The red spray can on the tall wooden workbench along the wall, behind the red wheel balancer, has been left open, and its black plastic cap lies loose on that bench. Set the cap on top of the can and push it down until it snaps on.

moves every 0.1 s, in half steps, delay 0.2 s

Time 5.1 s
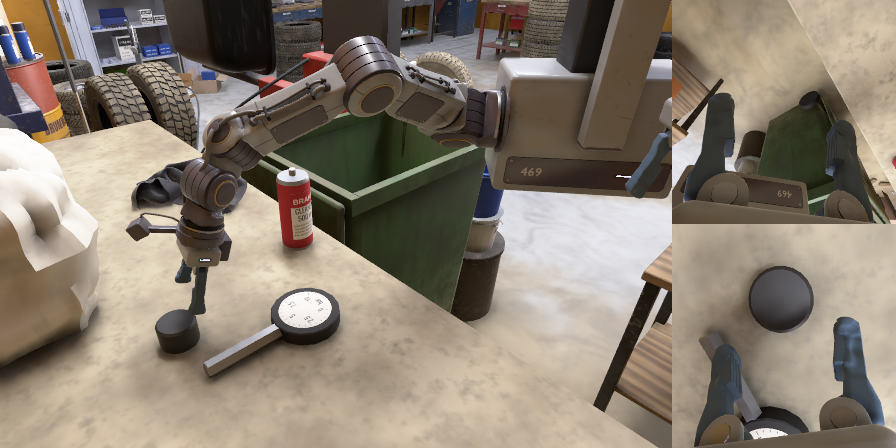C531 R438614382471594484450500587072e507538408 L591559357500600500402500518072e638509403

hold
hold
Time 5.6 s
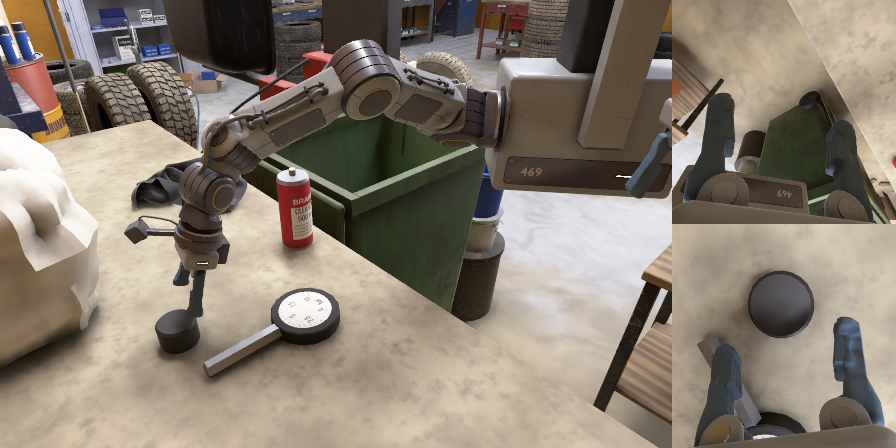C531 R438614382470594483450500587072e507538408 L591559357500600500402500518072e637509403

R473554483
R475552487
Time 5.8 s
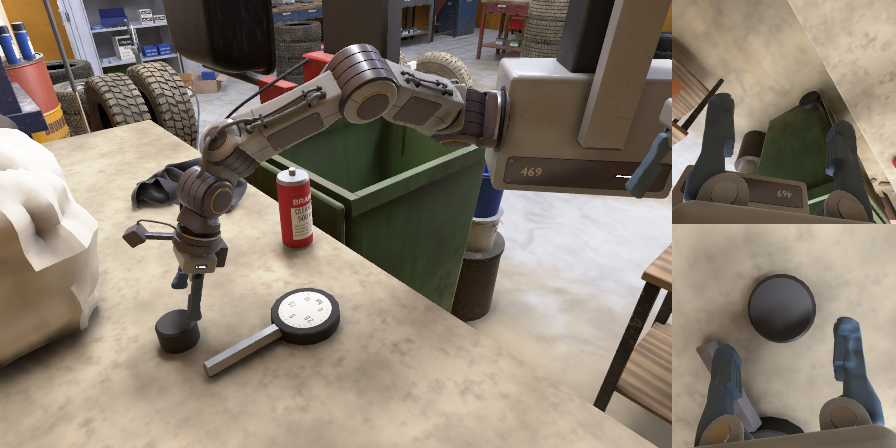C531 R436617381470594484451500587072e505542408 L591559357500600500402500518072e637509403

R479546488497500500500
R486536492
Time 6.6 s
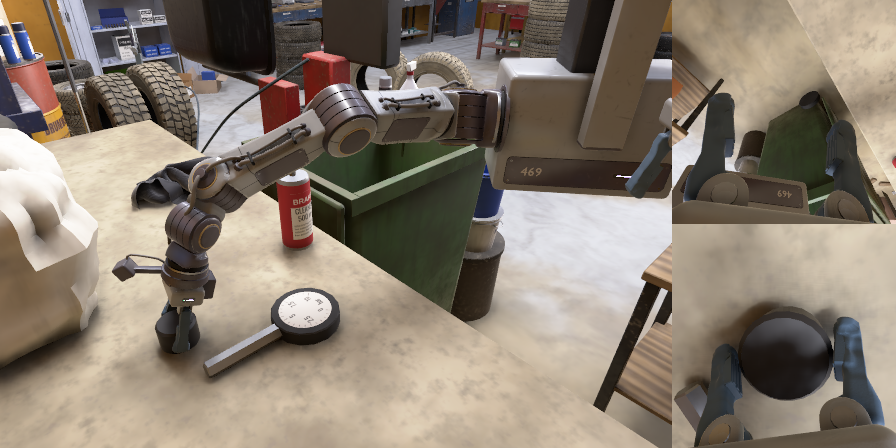C531 R431628378470594483451501587072e500553410 L591559357500600500402500518072e637509403

hold
hold
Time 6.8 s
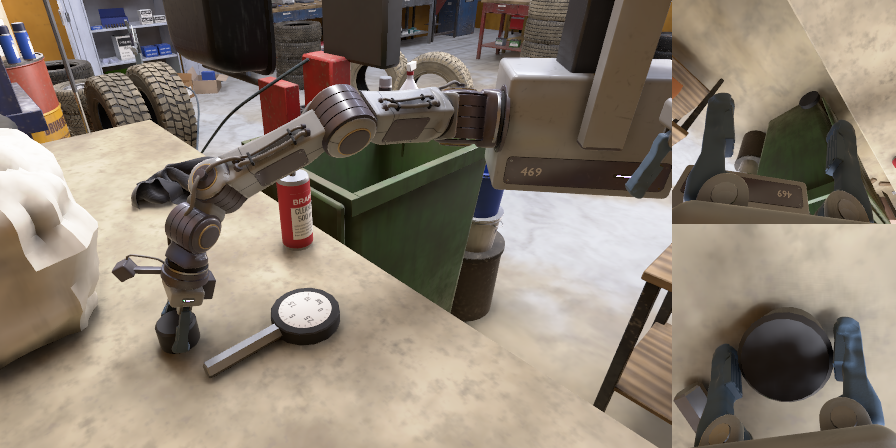C531 R431628378470594483451501587071e500553410 L591559357500600500402500518072e637509403

hold
hold
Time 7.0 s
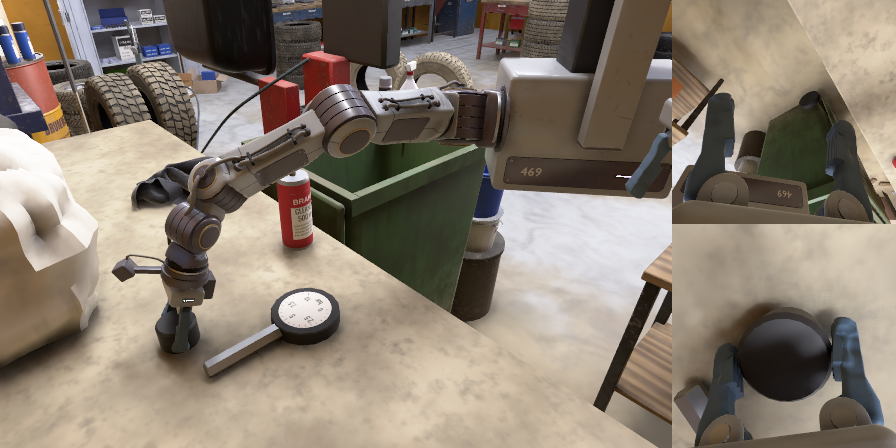C531 R431628378470594483451501587068e500553410 L591559357500600500402500518072e637509403

R500500500500500500493
R500500500500500500504
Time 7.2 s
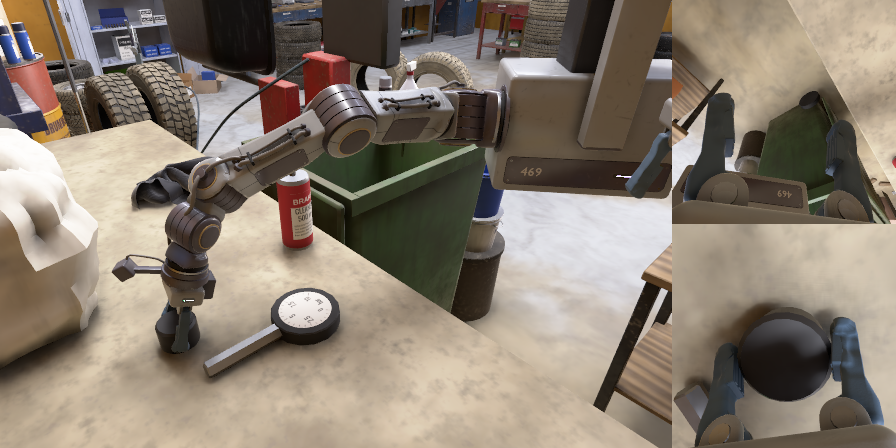C531 R431628378470594483451501587067e500553410 L591559357500600500402500518072e637509403

hold
hold
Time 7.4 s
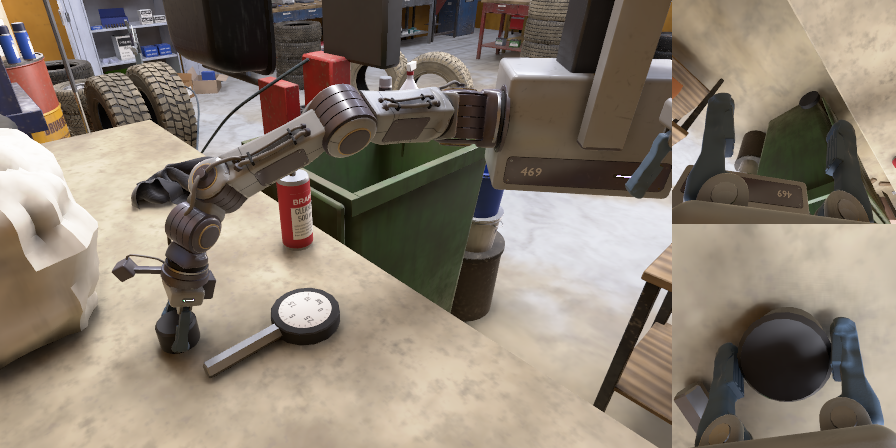C531 R431628378470594483451501587067e500553410 L591559357500600500402500518072e637509403

hold
hold
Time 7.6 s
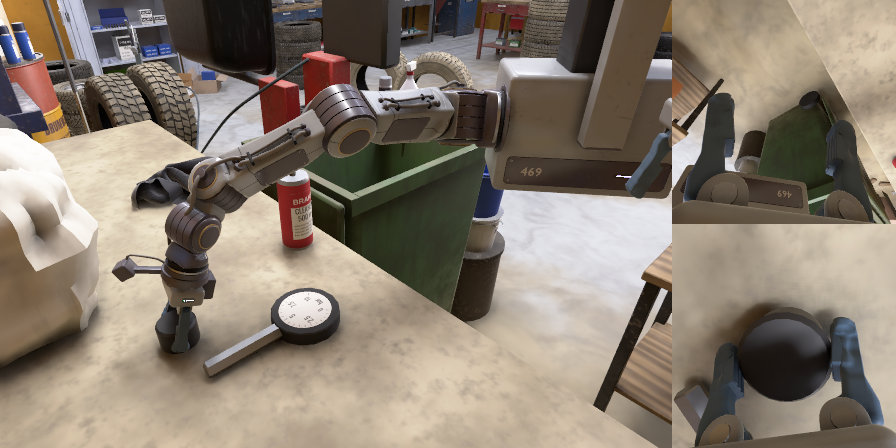C531 R431628378470594483451501587067e500553410 L591559357500600500402500518072e637509403

R502482501
R502462504
R506434509
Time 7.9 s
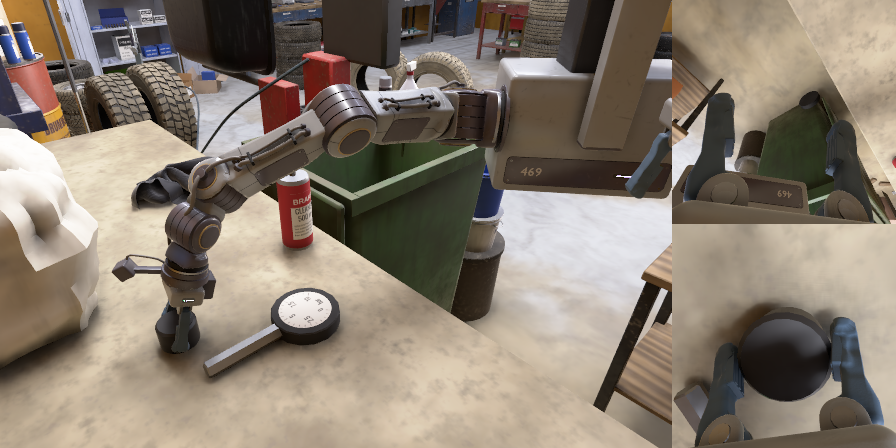C531 R431628378470594483451501587067e500553410 L591559357500600500402500518072e637509403

R512414518
R520396534
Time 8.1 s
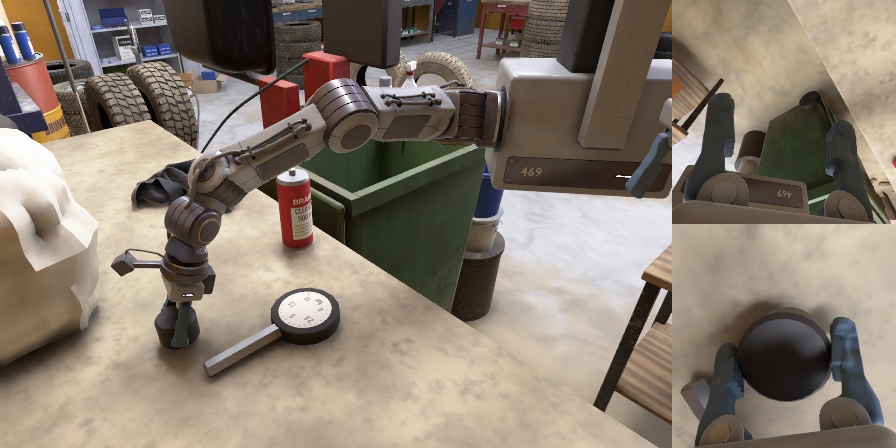C531 R431625379470594483451501587067e500551410 L591559357500600500402500518072e637509403

R530388548e545406505
R538388564
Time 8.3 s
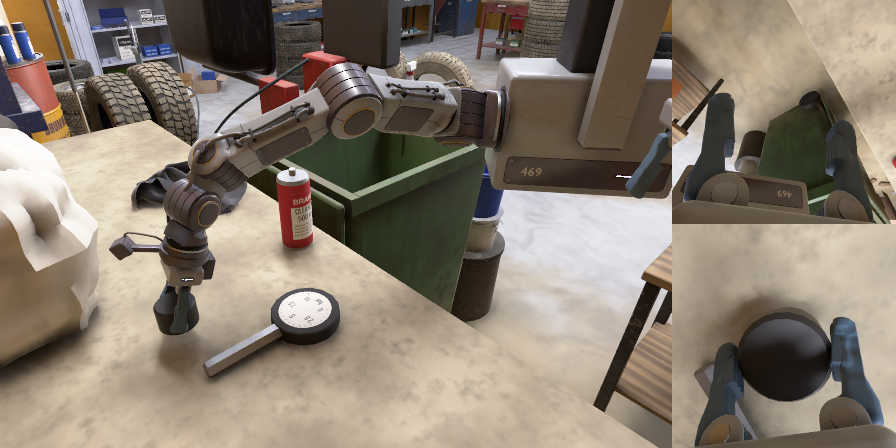C531 R433615381470594482451501587067e503542410 L591559357500600500402500518072e637509403

R546394577
R554402587
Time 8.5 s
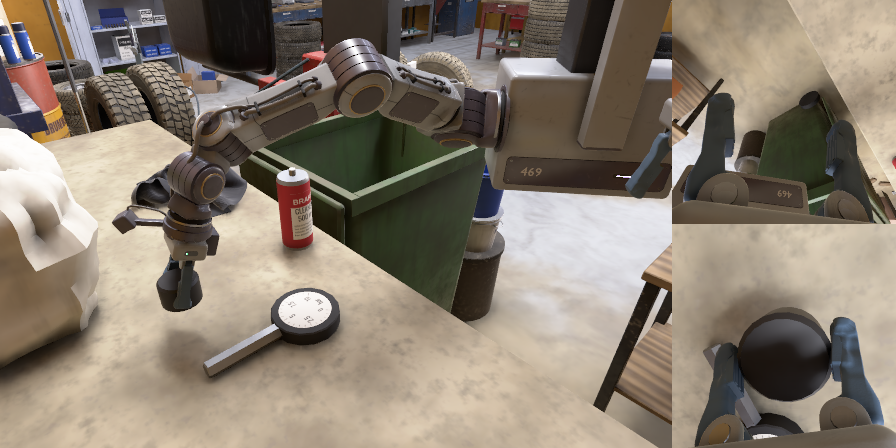C531 R436606385470594482451501587067e507534411 L591559357500600500402500518072e637509403

R558412595
R562422600
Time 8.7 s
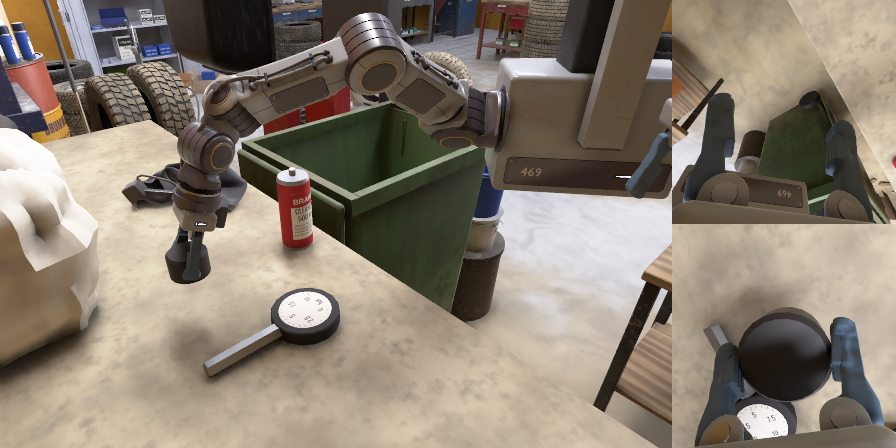C531 R440598392470594482451501587067e512526412 L591559357500600500402500518072e637509403

R564430604
R566440608
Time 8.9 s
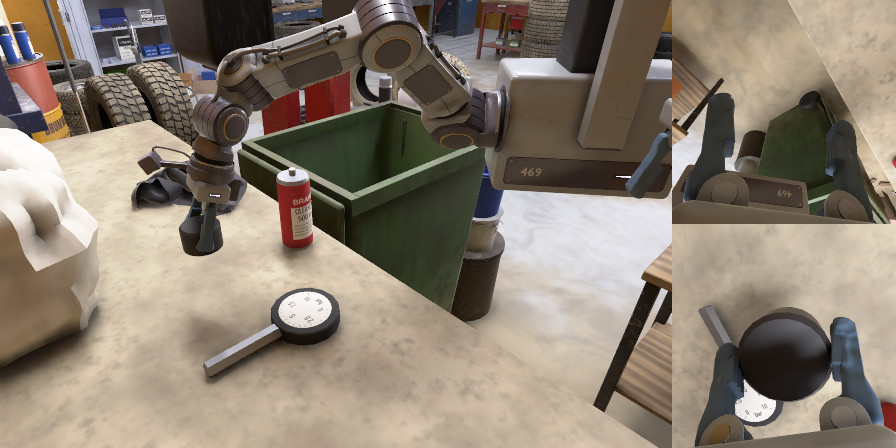C531 R444591400470594482451500587067e518520414 L591559357500600500402500518072e637509403

R569448610
R571458614
